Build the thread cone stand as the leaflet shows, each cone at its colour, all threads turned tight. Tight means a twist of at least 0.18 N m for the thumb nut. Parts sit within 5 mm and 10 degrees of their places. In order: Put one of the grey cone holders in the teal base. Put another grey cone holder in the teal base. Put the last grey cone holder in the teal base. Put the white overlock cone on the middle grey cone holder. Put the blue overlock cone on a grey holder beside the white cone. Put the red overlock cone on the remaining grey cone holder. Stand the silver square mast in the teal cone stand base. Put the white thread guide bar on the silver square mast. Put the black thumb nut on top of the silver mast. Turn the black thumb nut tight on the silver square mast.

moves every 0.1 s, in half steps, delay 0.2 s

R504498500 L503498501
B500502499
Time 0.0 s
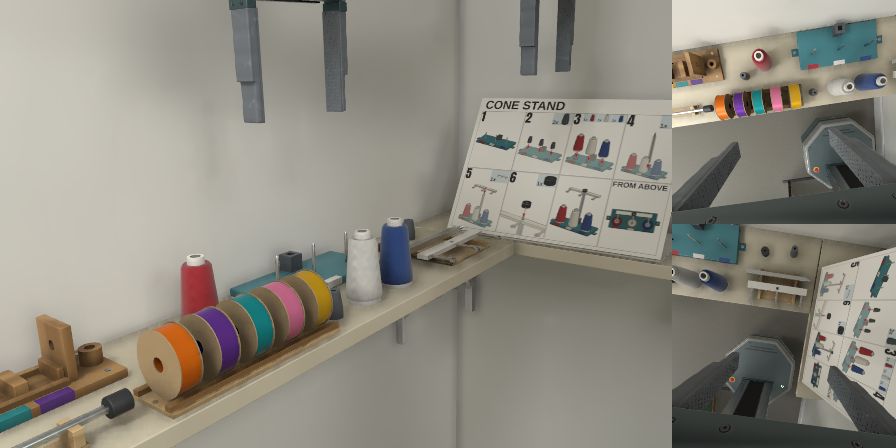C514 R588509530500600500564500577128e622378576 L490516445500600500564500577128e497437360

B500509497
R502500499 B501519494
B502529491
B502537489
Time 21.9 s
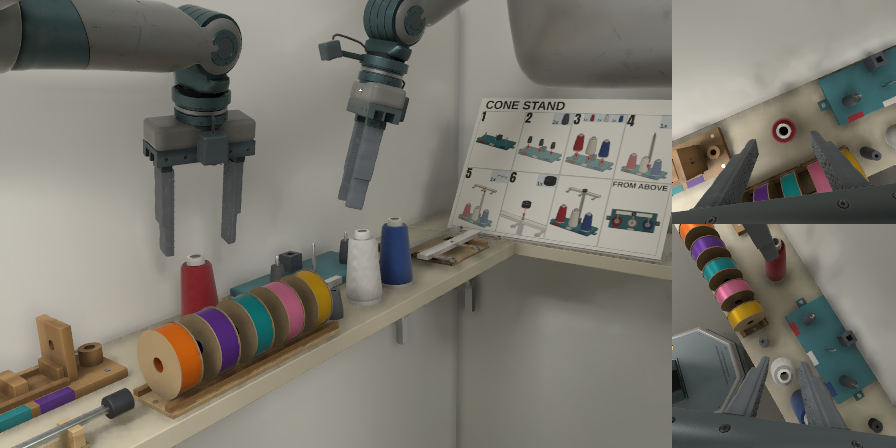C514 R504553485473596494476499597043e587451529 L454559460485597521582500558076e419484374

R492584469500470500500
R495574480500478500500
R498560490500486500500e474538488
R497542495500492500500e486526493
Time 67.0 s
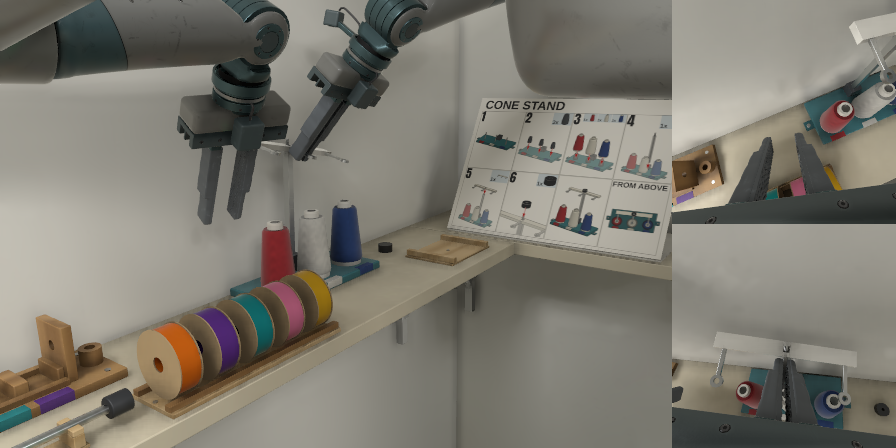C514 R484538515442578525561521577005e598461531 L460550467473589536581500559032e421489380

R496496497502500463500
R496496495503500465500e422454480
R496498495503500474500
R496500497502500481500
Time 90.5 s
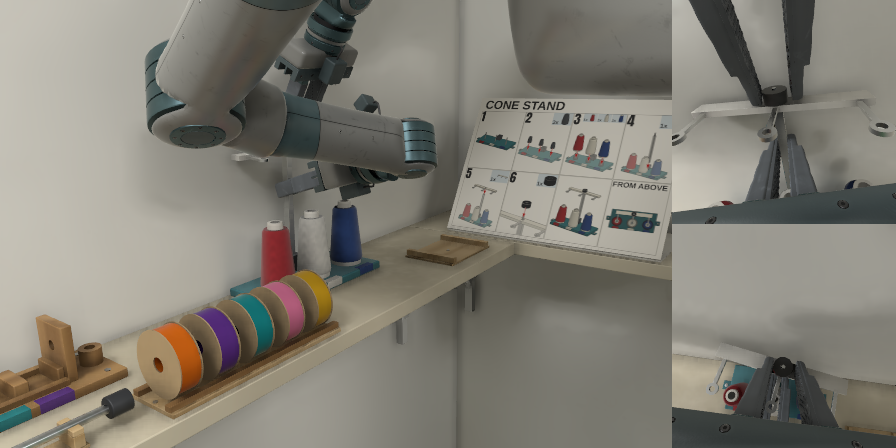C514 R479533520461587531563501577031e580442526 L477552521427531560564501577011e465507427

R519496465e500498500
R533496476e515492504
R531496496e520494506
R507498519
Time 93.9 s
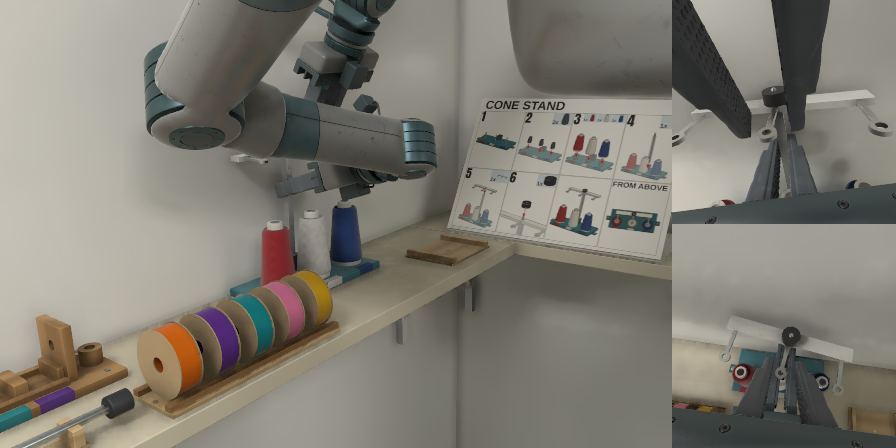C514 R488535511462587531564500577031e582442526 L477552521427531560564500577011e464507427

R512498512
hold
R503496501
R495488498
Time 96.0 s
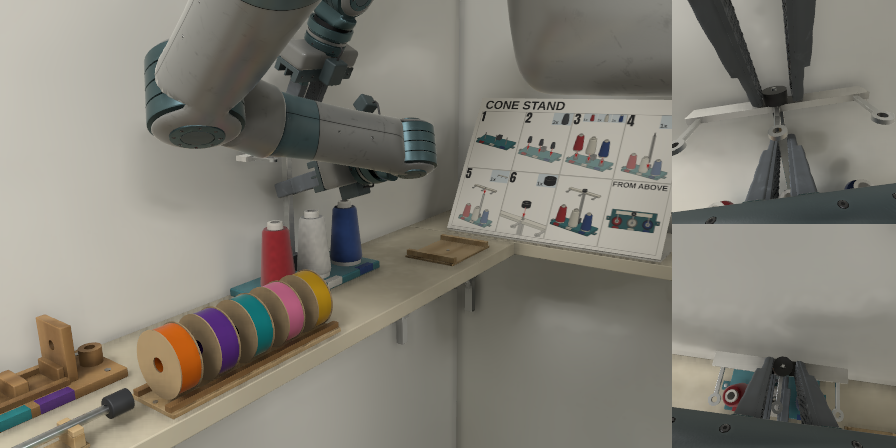C514 R479533520461587532563500577031e579442526 L477552521427531561564501577011e465507427

R519498465e503496501
R533498476
R531498496
R509498518
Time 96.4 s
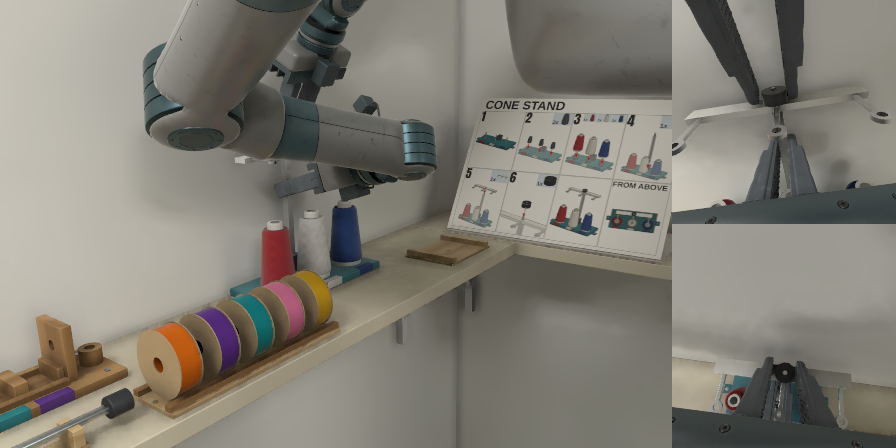C514 R478533519461586533564499577031e577442525 L477552520426530561563499577011e465507427

R483498530
R468498517500500500500
R471498499
R493496477e484498494
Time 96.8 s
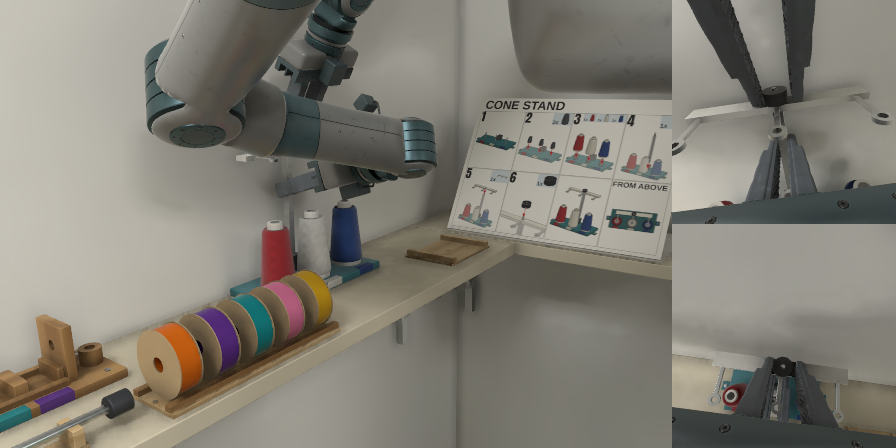C514 R479533520461586532563500577031e579442526 L477552521427531560564501577011e465507427

R517496465500498500500e499494498
R520496477500484500500
R513498494500470500500
R503500505500456500500
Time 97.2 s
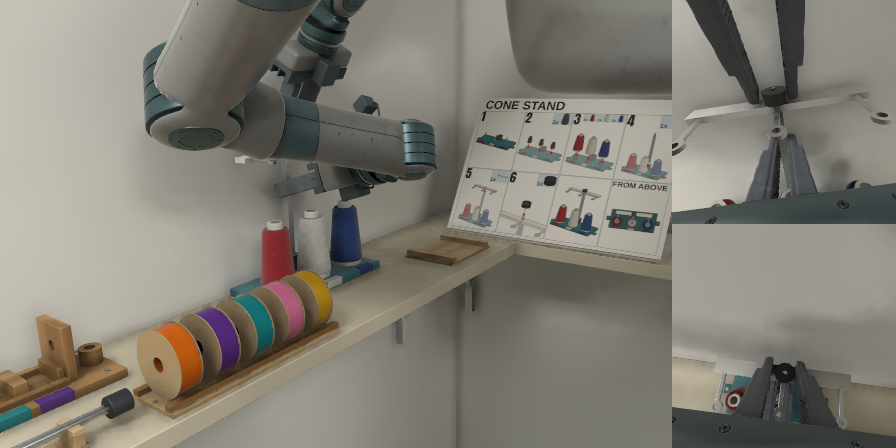C514 R478533519461586532563500578031e577442525 L477552520426530561563499577011e465507427

R499500507500452500500
R499498503500448500500
R502498499500448500500e530496508
R501498497500448500500
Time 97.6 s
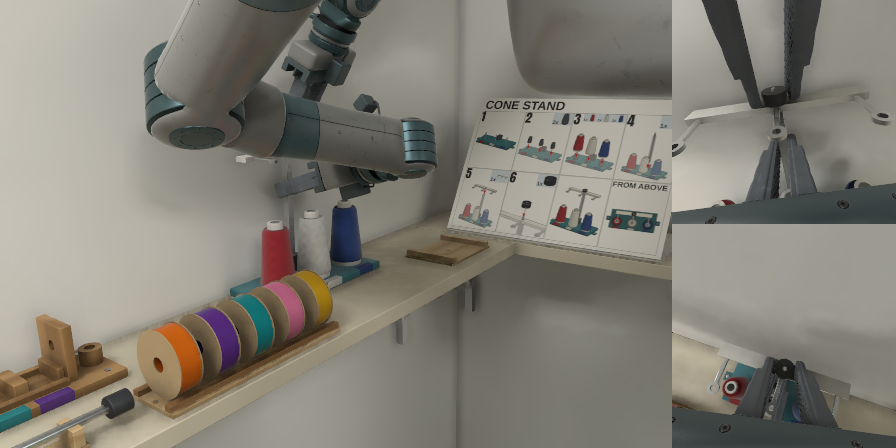C514 R479533519455586523545500589031e583441527 L477552521427531560564500577011e464507427

R501498497500452500500
R499498498500464500500
hold
hold
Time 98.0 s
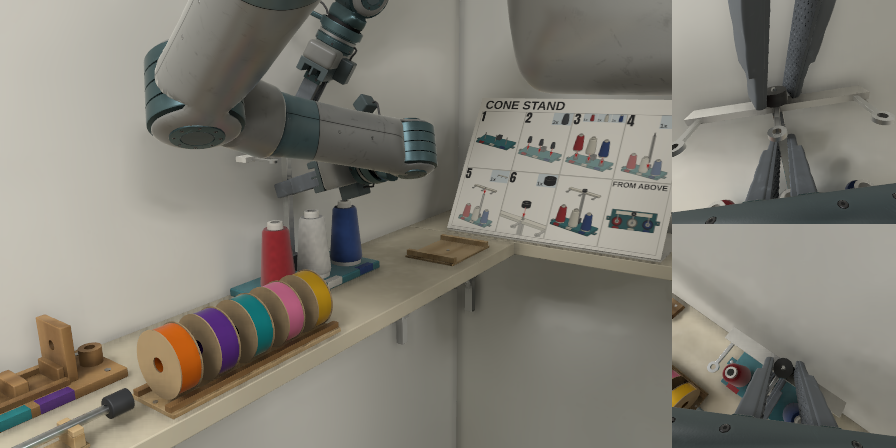C514 R479533519451587510519500598031e588440528 L477552521427531560564500577011e465507427

hold
R500498496
R500498496500500500469
hold
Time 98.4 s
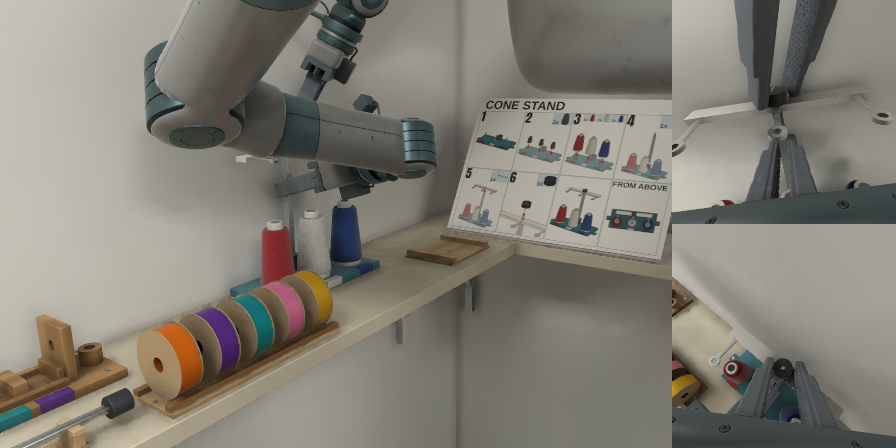C514 R479533519450587507513500599031e589440528 L477552521427531560564500577011e465507427

hold
hold
R501498497500504500500
R501498497500514500500
R501498497500528500500e482496495
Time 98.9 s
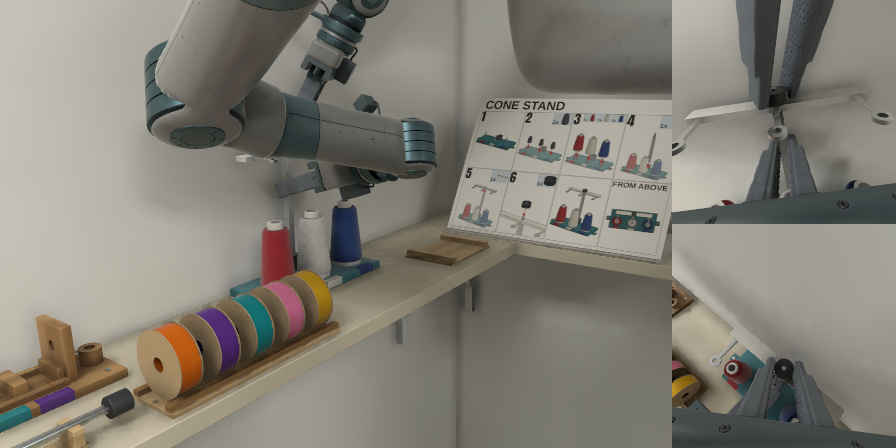C514 R479533519450587506513500599027e589440528 L477552521427531560564500577011e465507427

R499498498501540502500
R499498498501546502500
R499498498501546502500
R499498498500548500500
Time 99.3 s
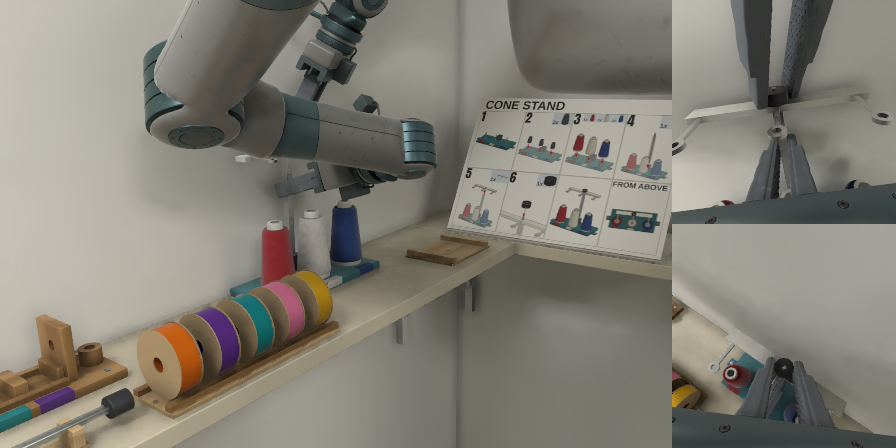C514 R479533519451586513526500597027e588440528 L477552521427531561564500577011e464507427

R499498498500548500500
R499498498500548500500e454504487
R499498498500548500500
R501498497500546500500
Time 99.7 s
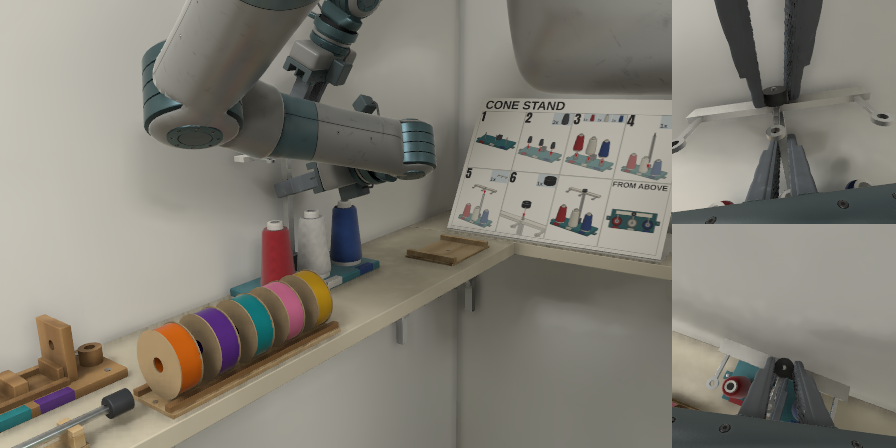C514 R479533519456586525549500587027e583441527 L477552521427531561564500577011e464507427

R501498497500536500500
hold
hold
hold
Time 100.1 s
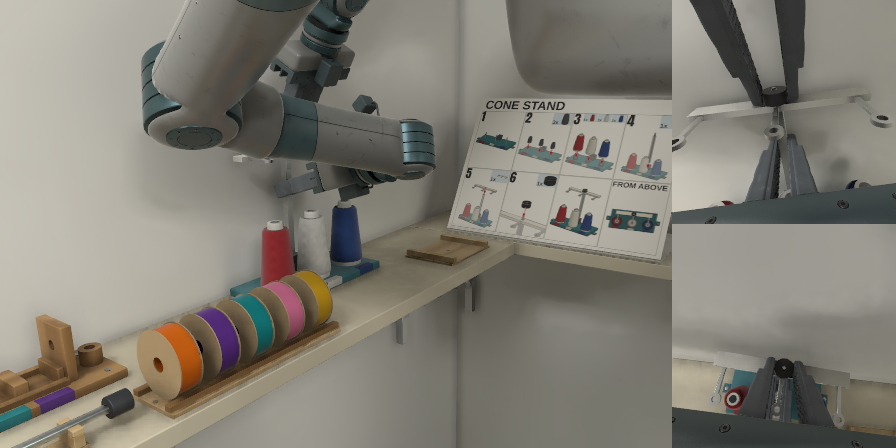C514 R479533519462586534566500575027e577441525 L477552521427531561564500577012e464507427

hold
hold
R501498497500502500512
hold
hold
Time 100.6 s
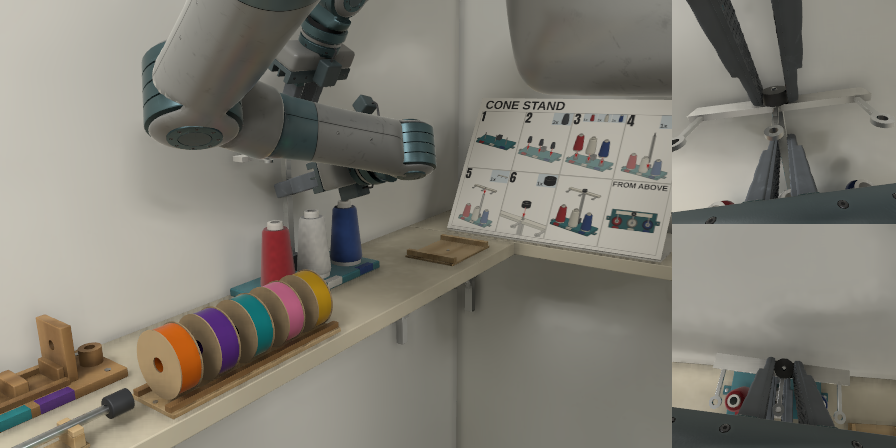C514 R479533519463586534568500573026e576441524 L477552521427531561564500577012e464507427

hold
R502486495
R506466490 L499498498
R517444485499500498500 L497498499
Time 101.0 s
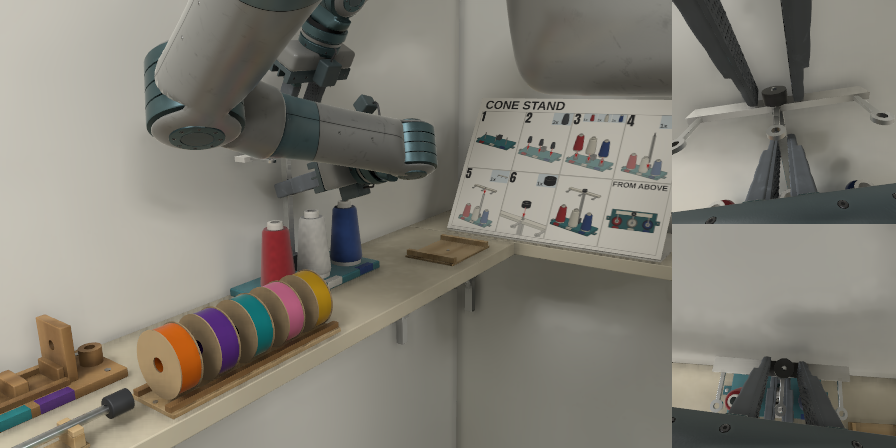C514 R479533519463586535568500573038e576441524 L477552521427531560563500577011e465507427

R531428481496498497500e526450499
R544418477495496494500e539436499 L497498499500500500521
R560414473491492491500
R567418473490492487500
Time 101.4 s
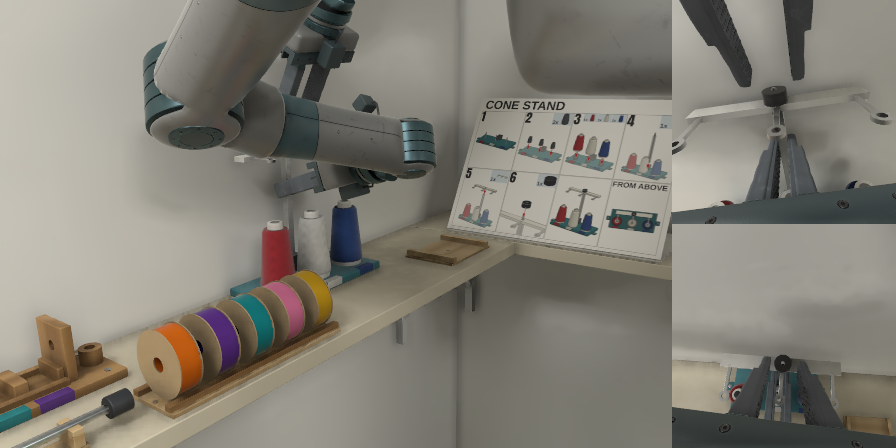C514 R482525518464587534568500573038e579437524 L477552521427531560564500577012e464507427

R563430474490492489500
R548448479491494491500 L514496487
L534492468e508504503
R512486492 L558490446499500498500e511510499
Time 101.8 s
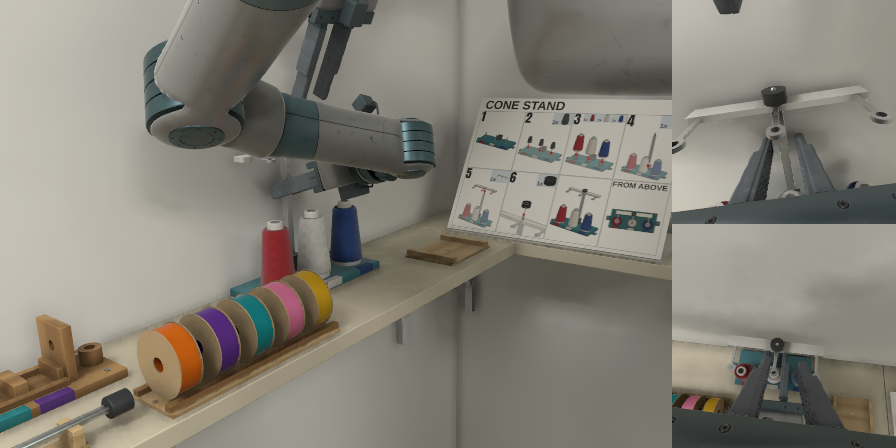C514 R491513514467590528565500576038e587427525 L477552521427531560564500577032e464507427

L573488425496502495500e510512498
L559488410488504488500e485508483
L522486401480508481500e444496462
L480486399472512474500e406480438
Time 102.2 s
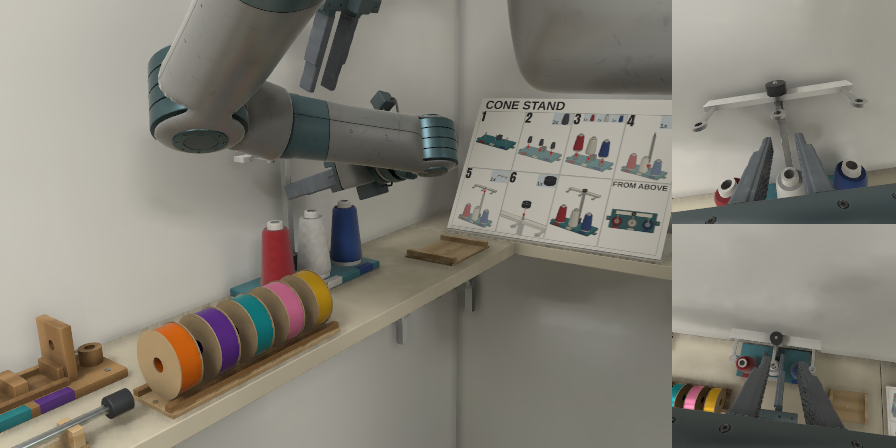C514 R494511513469591526564500577038e591424525 L485551513428533561564500577032e465508427

L449486398467514469500e383470418
L432484399464514466500e377460406
L426484400464514466500e378454397
L426484400464514466500e383448390
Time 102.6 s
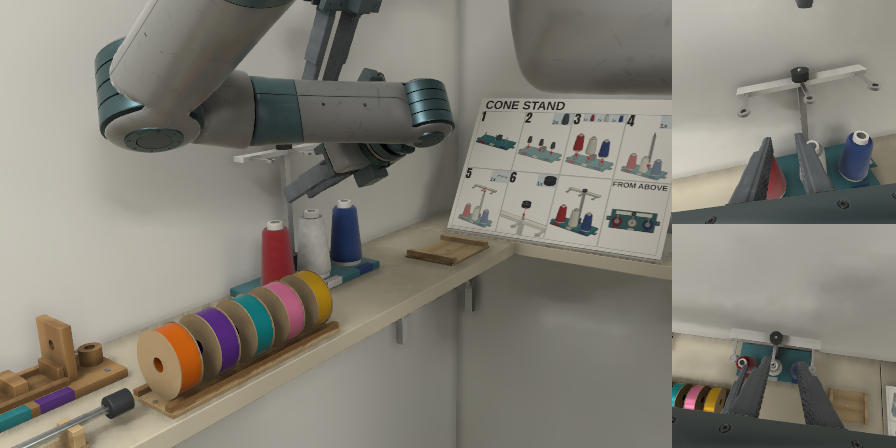C514 R494511513469591526564500577038e591424525 L484549498437551559569502572032e455506420

L426484400464514466500e389442383
L430488405464514466500e402442383
L435490411467514469500e415442387
L445496422471512472500
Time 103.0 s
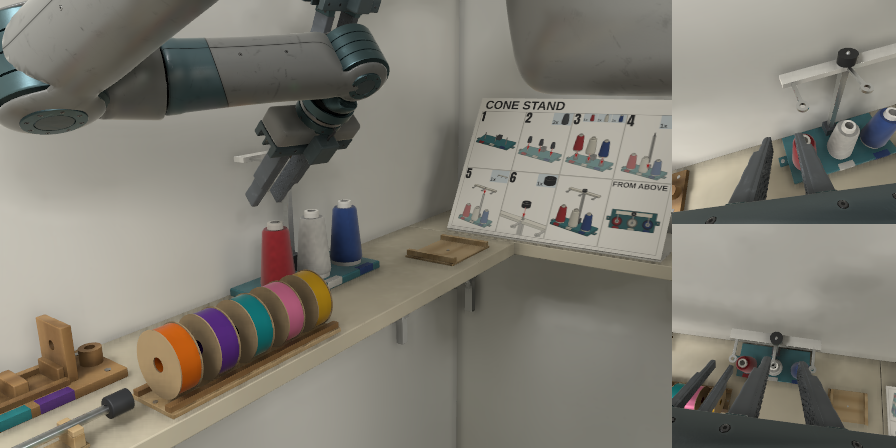C514 R494511513469591526564500577038e591424525 L471547481455574550576502565032e432497398

L455502433475510476500
L467508449480508481500
L478516464484506485500
L488518479489504490500
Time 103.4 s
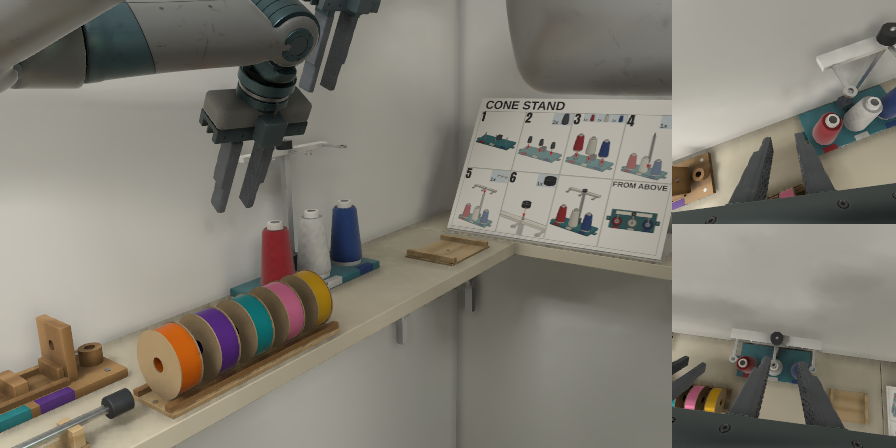C514 R493511513469591526564500577038e591425525 L463547471468585541580501561032e424491386

hold
L499506494
hold
hold
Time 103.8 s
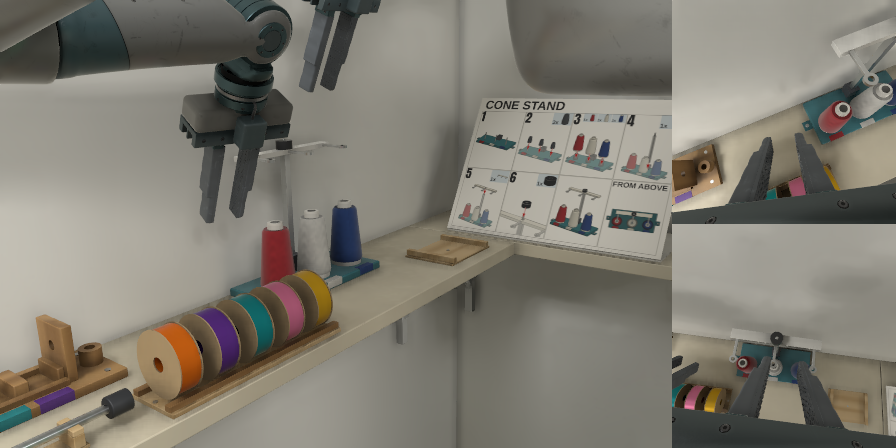C514 R493511513469591526564500577038e591424525 L461550467473589537581500559032e421489380

hold
hold
hold
L503498501
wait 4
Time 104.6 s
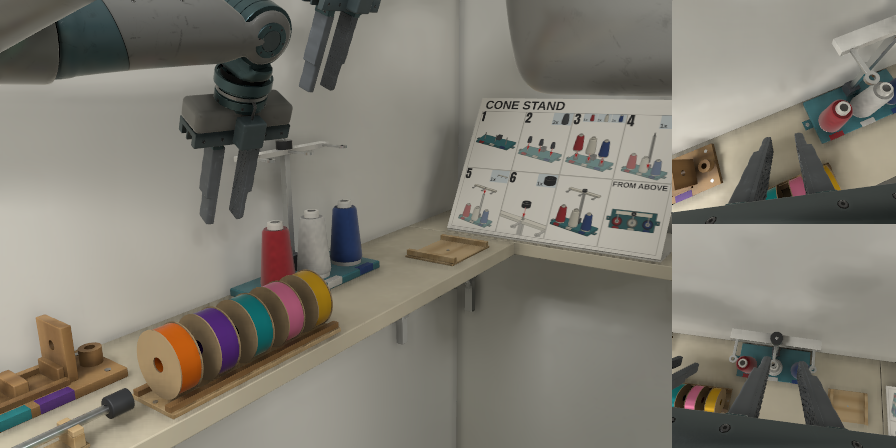C514 R493511513469591526564500577038e591424525 L461550467474589536581500559032e421490380

hold
hold
hold
hold
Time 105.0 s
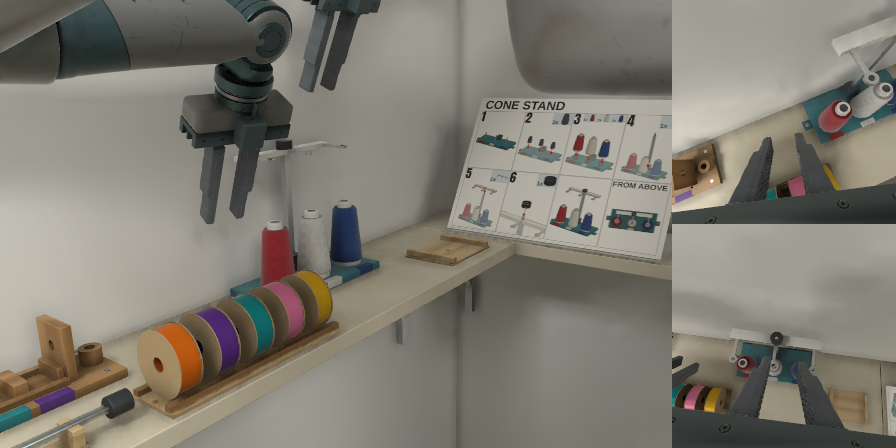C514 R493511513469591526564500577038e591424525 L461550467474589536581500559032e422490380

hold
hold
hold
hold
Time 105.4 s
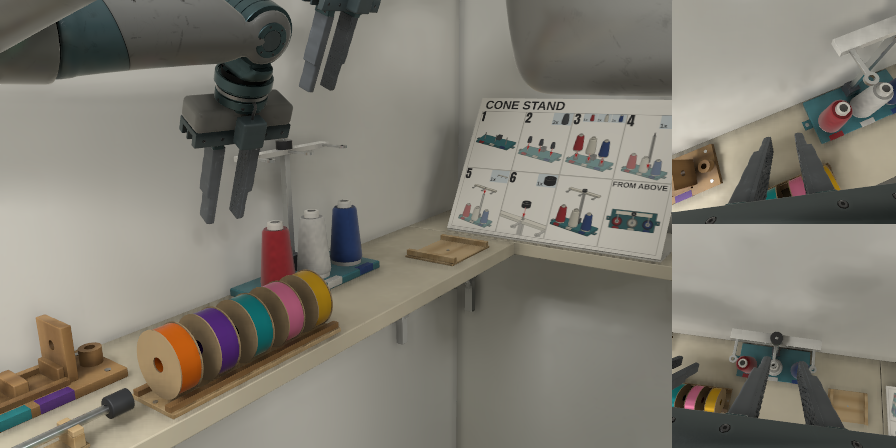C514 R493511513469591526564500577038e591424525 L461550467474589536581500559032e422489380

done
